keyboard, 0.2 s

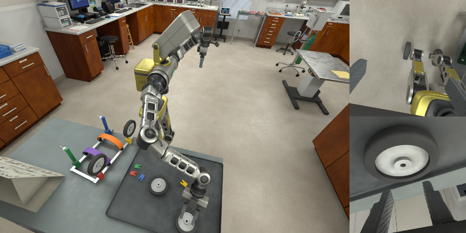R 95 812 224, -27 78 -56, 90 0 -43, 42. L 222 495 1143, 0 100 0, -23 0 -97, 110. Base. Camera 883, 3 67 74, 100 -5 0

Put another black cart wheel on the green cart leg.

R> d1 f24 w2
